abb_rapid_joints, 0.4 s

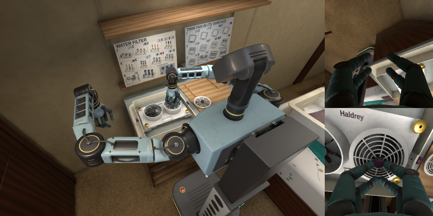R joints 88 9 -89 76 -87 93 -28, 471 17 110, -9 -1 -100, 10 -100 0, 16, tips 18 -16 131, 19 16 131, -19 6 127, -19 -6 127. L joints 116 73 -111 82 -74 98 -21, 456 447 179, -8 -15 -99, 86 -50 0, 32, tips 19 24 131, 19 -24 131, -19 -24 131, -19 24 131. Torso joints 647. Base. Camera -177 368 828, 65 -26 -72, -43 -90 -6
T_ROB_R: MoveAbsJ [88.2,9.1,-88.5,76.4,-87.4,93.3,-28.2], vmax, fine, tool0;
T_ROB_R: g_MoveTo 16.0;
T_ROB_R: Set_thumb [18.3,-15.7,130.6];
T_ROB_R: Set_index [18.6,16.5,130.7];
T_ROB_R: Set_middle [-18.6,5.5,127.1];
T_ROB_R: Set_ring [-18.6,-6.4,127.3];
T_ROB_L: MoveAbsJ [115.8,73.4,-111.3,82.4,-74.2,97.9,-21.4], vmax, fine, tool0;
T_ROB_L: g_MoveTo 31.9;
T_ROB_L: Set_thumb [19.0,23.9,131.1];
T_ROB_L: Set_index [18.6,-24.2,130.7];
T_ROB_L: Set_middle [-18.6,-24.1,131.2];
T_ROB_L: Set_ring [-18.6,24.2,130.9];
Set_torso [647.1];
Set_base [0.0,0.0,0.0];

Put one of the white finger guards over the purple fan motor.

T_ROB_R: MoveAbsJ [86.8,8.9,-89.5,75.6,-88.4,91.9,-28.8], vmax, fine, tool0;
T_ROB_R: g_MoveTo 0.6;
T_ROB_R: Set_thumb [18.3,-0.8,124.6];
T_ROB_R: Set_index [18.6,-6.4,120.8];
T_ROB_R: Set_middle [-18.6,-5.2,122.2];
T_ROB_R: Set_ring [-18.6,4.8,121.3];
T_ROB_L: MoveAbsJ [115.6,72.9,-111.3,81.7,-74.1,97.8,-21.6], vmax, fine, tool0;
T_ROB_L: g_MoveTo 32.2;
T_ROB_L: Set_thumb [19.2,23.7,130.9];
T_ROB_L: Set_index [18.6,-24.3,130.6];
T_ROB_L: Set_middle [-18.6,-23.9,130.4];
T_ROB_L: Set_ring [-18.6,24.3,130.9];
Set_base [0.0,0.1,0.0];
